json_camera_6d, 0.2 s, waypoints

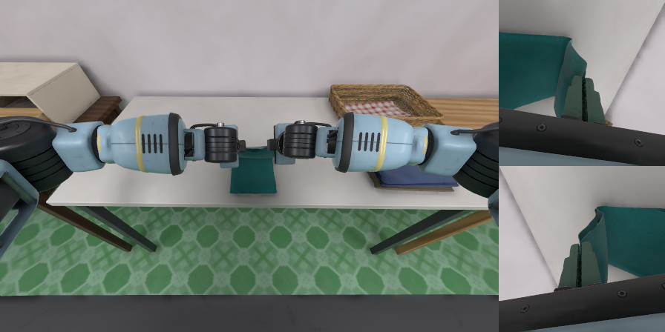R 86 -68 592, -12 -7 99, 4 100 8, 3. L -51 -60 575, 4 -8 100, -4 -100 -8, 3. Base. Head 0 50. Camera 545, 0 -64 -77
{"right": {"position": [0.086, -0.068, 0.592], "rotation": [0.992, -0.048, 0.116, 0.039, 0.996, 0.079], "gripper": 0.003}, "left": {"position": [-0.051, -0.060, 0.575], "rotation": [-0.998, 0.033, 0.046, -0.037, -0.996, -0.079], "gripper": 0.003}, "base": [0.000, 0.000, 0.000], "head": [-0.002, 0.872]}

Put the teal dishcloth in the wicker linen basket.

{"right": {"position": [0.088, -0.052, 0.593], "rotation": [0.992, -0.048, 0.120, 0.033, 0.991, 0.131], "gripper": 0.000}, "left": {"position": [-0.051, -0.043, 0.576], "rotation": [-0.999, 0.025, 0.041, -0.030, -0.990, -0.140], "gripper": 0.005}, "base": [0.000, 0.000, 0.000], "head": [-0.002, 0.872]}
